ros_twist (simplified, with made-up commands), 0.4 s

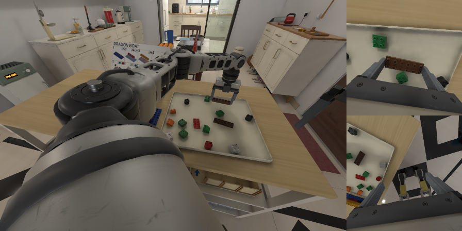R 403 26 262, 0 0 -100, 0 -100 0, 110. L 565 404 57, 1 0 -100, 66 -75 0, 95. Base. Head 62 44. Camera 79 71 447, 34 63 -70, 88 -47 0

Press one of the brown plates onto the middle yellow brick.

right_twist: {linear: {x: 0.000, y: 0.000, z: 0.000}, angular: {x: 0.00, y: 0.00, z: 0.00}}
right_gripper: {position: 0.110}
left_twist: {linear: {x: -0.234, y: 0.048, z: 0.057}, angular: {x: 0.00, y: 0.00, z: 0.11}}
left_gripper: {position: 0.085}
cmd_vel: {linear: {x: 0.000, y: 0.000}, angular: {z: 0.000}}
head: {pan: 0.00, tilt: 0.00}
